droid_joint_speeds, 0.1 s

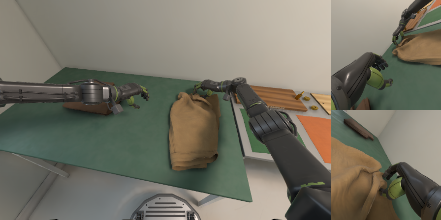R joints 65 21 -41 22 108 -62 -85, 689 -206 793, 23 35 -91, 48 77 42, 37, tips 15 21 124, 23 73 125, 6 73 125, -10 40 66, -21 39 60. L joints 112 49 -129 113 38 -13 63, 519 109 896, 25 -24 -94, -66 66 -35, 39, tips 15 -20 125, 21 -75 125, 4 -74 126, -13 -74 121, -28 -77 109. Torso joints 342. Base. Head 0 48. Camera 102 0 1309, 67 0 -75, 0 -100 0

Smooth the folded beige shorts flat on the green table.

[0.00, 0.00, 0.00, 0.00, 0.00, 0.00, 0.00, 0.62, 0.000, 0.000, 0.000, 0.000, 0.000, 0.000, 0.000, 0.000, 0.000, 0.000, 0.000, 0.000, 0.000, 0.000, 0.000, 0.00, 0.00, 0.00, 0.00, 0.00, 0.00, 0.00, 0.59, 0.000, 0.000, 0.000, 0.000, 0.000, 0.000, 0.000, 0.000, 0.000, 0.000, 0.000, 0.000, 0.000, 0.000, 0.000, 0.000, 0.000, 0.000, 0.00, 0.00, 0.00]
